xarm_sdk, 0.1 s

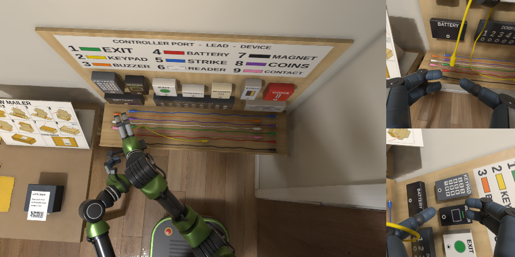R 626 240 327, 88 45 -14, 20 -9 98, 48, tips 0 -33 129, 12 32 131, -12 32 131. L 509 256 167, 85 5 -52, 4 -100 -3, 28, tips 0 23 130, 12 -22 131, -12 -22 131. Base. Camera 394 -37 1268, 22 3 -98, 5 -100 -2
right.set_servo_cartesian([625.5, 240.2, 327.2, 98.0, -9.9, 115.6])
right.set_gripper_position(325)
right.move_thumb(0.0, -33.2, 129.3)
right.move_index(11.5, 32.1, 130.9)
right.move_middle(-11.5, 32.1, 130.9)
left.set_servo_cartesian([509.1, 255.6, 167.3, -177.1, -58.6, -0.3])
left.set_gripper_position(192)
left.move_thumb(0.0, 23.3, 129.5)
left.move_index(11.5, -22.3, 131.1)
left.move_middle(-11.5, -22.2, 130.7)
base.move(0.0, 0.0, 0.0)

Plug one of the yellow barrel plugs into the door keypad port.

right.set_servo_cartesian([626.0, 240.3, 326.8, 98.0, -9.9, 115.6])
right.set_gripper_position(323)
right.move_thumb(0.0, -33.2, 129.2)
right.move_index(11.5, 32.2, 130.8)
right.move_middle(-11.5, 32.2, 130.8)
left.set_servo_cartesian([531.5, 254.0, 168.6, -169.1, -59.5, -7.6])
left.set_gripper_position(186)
left.move_thumb(0.0, 22.9, 129.6)
left.move_index(11.5, -21.8, 131.1)
left.move_middle(-11.5, -22.4, 130.6)
base.move(-0.1, 0.0, 0.0)
